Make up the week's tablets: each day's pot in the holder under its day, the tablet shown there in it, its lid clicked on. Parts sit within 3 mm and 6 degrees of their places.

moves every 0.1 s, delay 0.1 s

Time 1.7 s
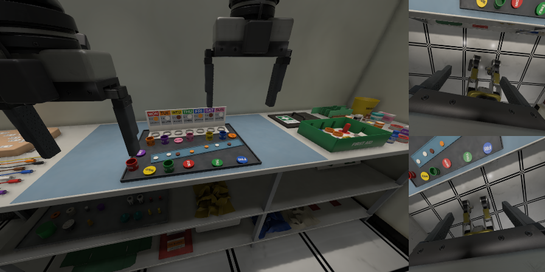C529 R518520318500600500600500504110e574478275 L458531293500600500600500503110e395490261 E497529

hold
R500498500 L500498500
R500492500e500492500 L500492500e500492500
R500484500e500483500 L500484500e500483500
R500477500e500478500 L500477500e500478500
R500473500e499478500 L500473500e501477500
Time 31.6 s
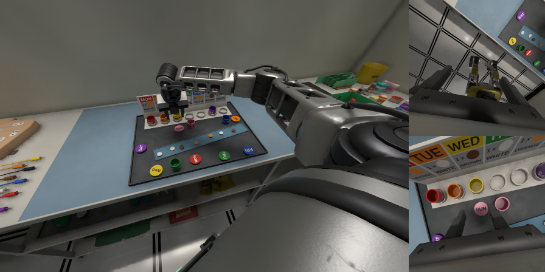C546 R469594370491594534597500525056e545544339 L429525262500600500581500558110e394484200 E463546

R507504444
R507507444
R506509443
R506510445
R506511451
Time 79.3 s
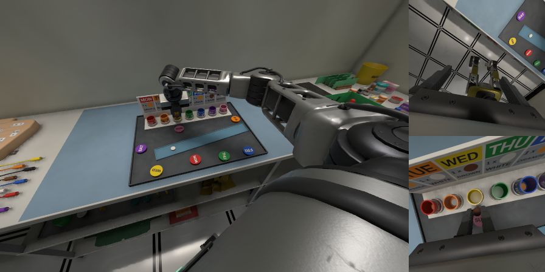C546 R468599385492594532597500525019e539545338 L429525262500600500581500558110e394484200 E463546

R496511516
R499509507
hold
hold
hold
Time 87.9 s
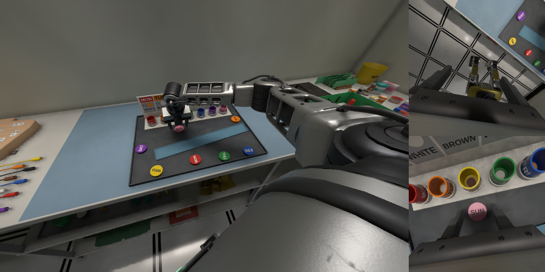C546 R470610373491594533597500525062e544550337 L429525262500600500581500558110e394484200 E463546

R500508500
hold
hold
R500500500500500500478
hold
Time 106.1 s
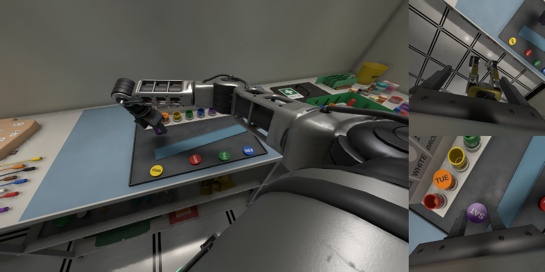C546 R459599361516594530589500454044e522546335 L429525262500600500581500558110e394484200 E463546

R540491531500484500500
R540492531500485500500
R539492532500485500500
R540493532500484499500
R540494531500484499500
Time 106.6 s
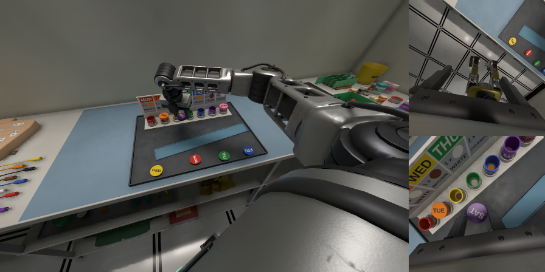C546 R481594378506594534598500482044e546542339 L429525262500600500581500558110e394484200 E463546

R540495531500484500500
R540495532500484500500
R540496532500484500500
R539498530500485500500
R535500526501486500500
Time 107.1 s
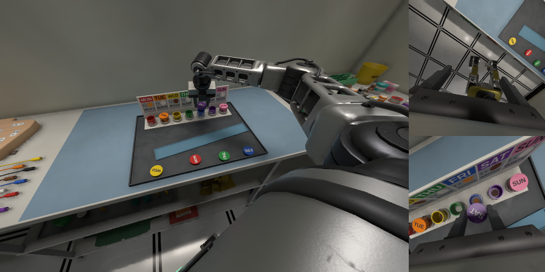C546 R500592393497594534600500509044e562539337 L429525262500600500581500558110e394484200 E463546

R529500522501488500500
R520501516500492500500
R512502510500496500500
R505502504500498499500
R501501501
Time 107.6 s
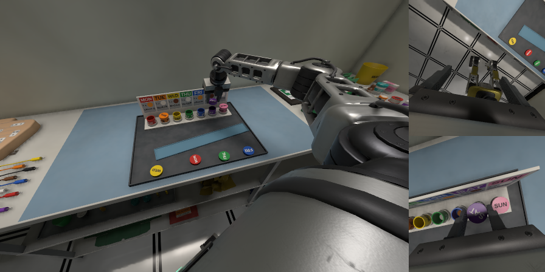C546 R512593401491594533597500524044e570539334 L429525262500600500581500558110e394484200 E463546

hold
hold
R499515500
R499529500
R499527500
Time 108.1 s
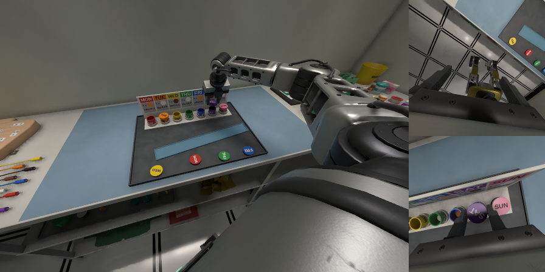C546 R512599401492594533597500524044e569541334 L429525262500600500581500558110e394484200 E463546

R499514500500500501510
R499505500500500501509
hold
R500500500
R500499500
R500493502
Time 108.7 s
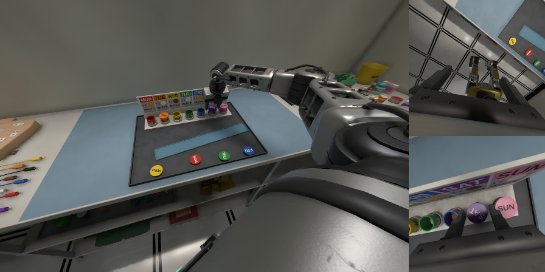C546 R512603402491594533597500524053e569542334 L429525262500600500581500558110e394484200 E463546

R499487504
R499490503
hold
R500500500
R500500500500500500469
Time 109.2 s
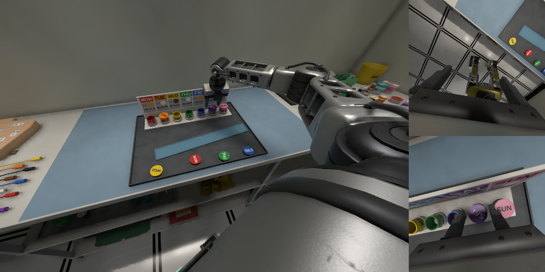C546 R511599403491594533597501524053e568541334 L429525262500600500581500558110e394484200 E463546

hold
hold
hold
R500501500
R500506500
R500512500
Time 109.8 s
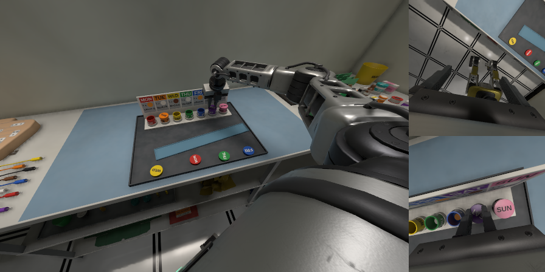C546 R511599403491594533597501524022e568541335 L429525262500600500581500558110e394484200 E463546

R500517500
R500524500
R500524500
hold
hold
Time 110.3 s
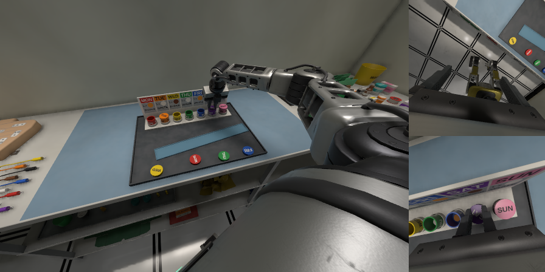C546 R511601404491593535597501524022e568542336 L429525262500600500581500558110e394484201 E463546

hold
R500510500498499499500
R501498499
R504493494
R508490486
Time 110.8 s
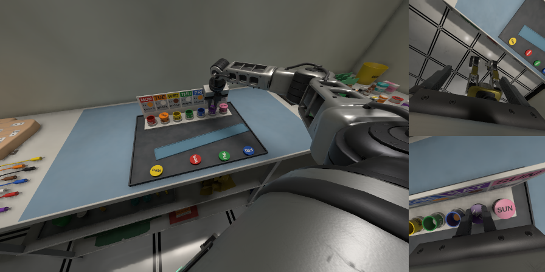C546 R512599401492594533597500525022e569541334 L429525262500600500581500558110e394484200 E463546

R515493472500499500500
R522499460500498500509
R527502454500498500500
R528504452499498500513
R527506451499498500500
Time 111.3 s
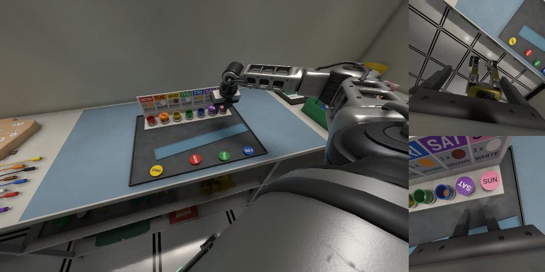C546 R522598384491594534596500527043e584538327 L429525262500600500581500558110e394484200 E463546

R526507451499498500513
R527508452500498500500
R527509452500498500505
R527510452499498500500
R526511454499498500500
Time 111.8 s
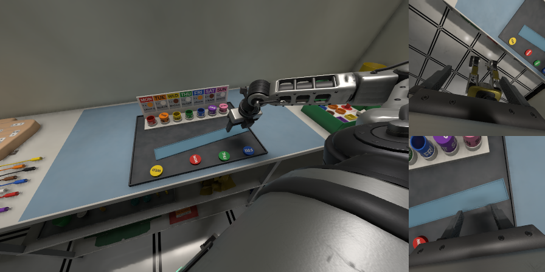C546 R536602357489594533595500531062e602530310 L429525262500600500581500558110e394484200 E463546

R523511459
R519510465500499500500e512487475
R513509476
R508507486499499500500
R504505494
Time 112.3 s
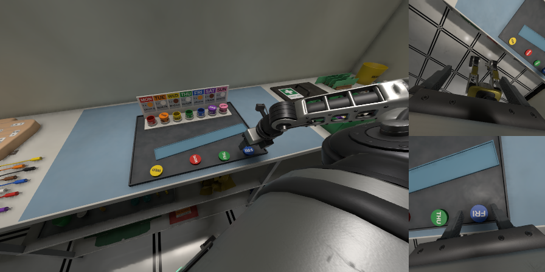C546 R546607339488594533594500533062e610521295 L429525262500600500581500558110e394484200 E463546

hold
hold
hold
hold
R500507500
R500513501
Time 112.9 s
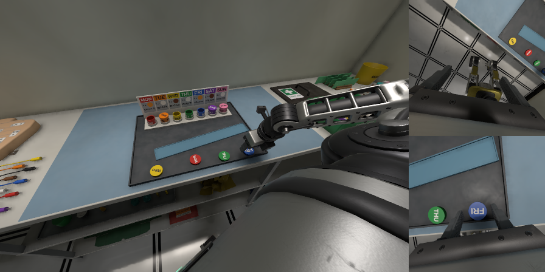C546 R546608338488594532594500533062e610521295 L429525262500600500581500558110e394484200 E463546

R500513501
R500509500
hold
R500501500
hold
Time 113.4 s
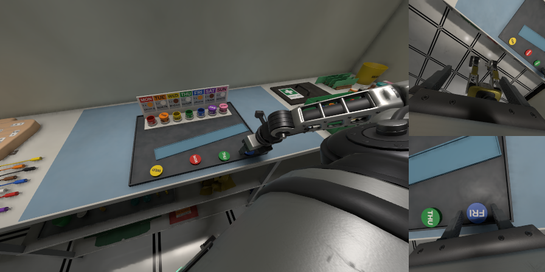C546 R546613339488594532594500533062e609523298 L429525262500600500581500558110e394484200 E463546

R500500500500500500478
hold
hold
hold
R499496501
R497489503500500500496
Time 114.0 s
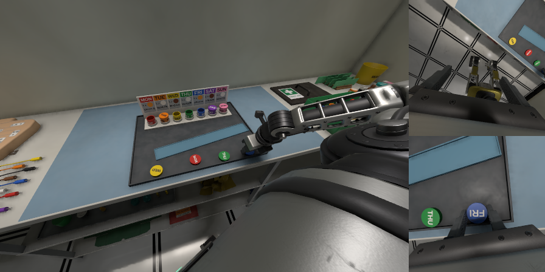C546 R546613339488594532594500533044e609523298 L429525262500600500581500558110e394484200 E463546

R491482510
R482476521501501500500
R474475531500502500500
R469478536500502500500
R467482537
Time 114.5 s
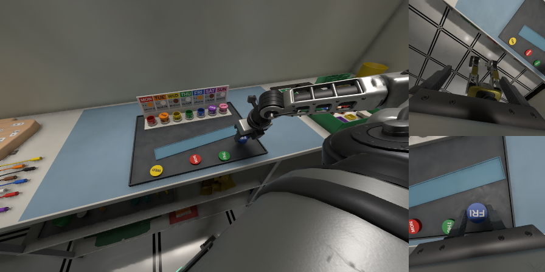C546 R537602349489594532595500531044e607525302 L429525262500600500581500558110e394484200 E463546

R467486538500501500500
R466488539500502500500
R466489540501502500500
R466490540501502500500e464511530
R466492539501502500500
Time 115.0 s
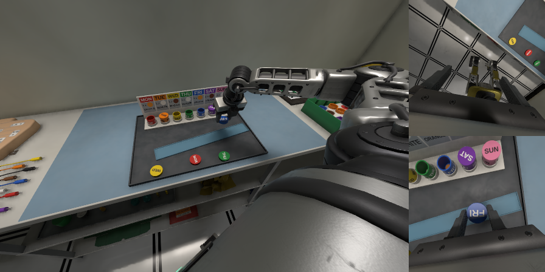C546 R518594372490594532596500528044e588537324 L429525262500600500581500558110e394484200 E463546

R465493540501502500500
R466495540
R468496537501501500500
R472498532501502500500
R479501525
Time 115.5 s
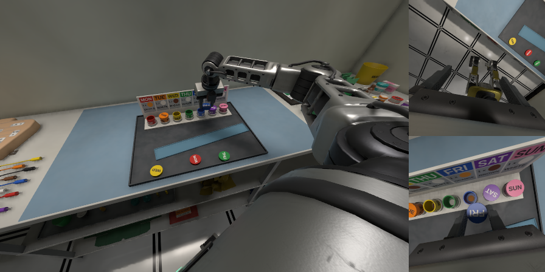C546 R500592392492594533597500525044e566540335 L429525262500600500581500558110e394484200 E463546

R487502516
R494503508
hold
R501501501
hold
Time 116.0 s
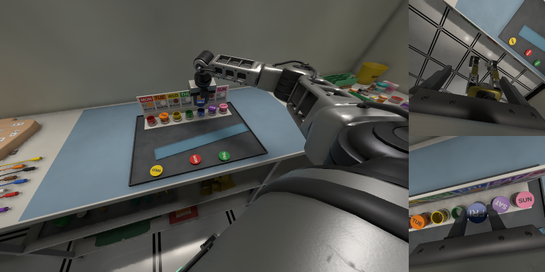C546 R497592397492594533597500525044e560541337 L429525262500600500581500558110e394484200 E463546

hold
hold
R500516501
R500530501
R500527500
R500514500500500500510
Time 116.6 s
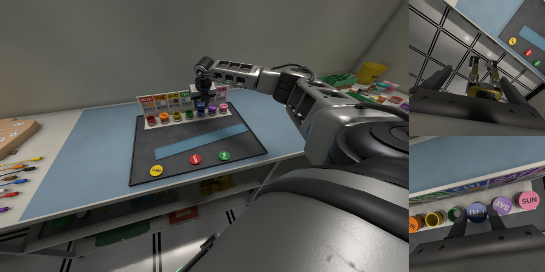C546 R497601397492594533597500525044e560544336 L429525262500600500581500558110e394484200 E463546

R500505500500500500509
R500502500
hold
R500499500
R499493502
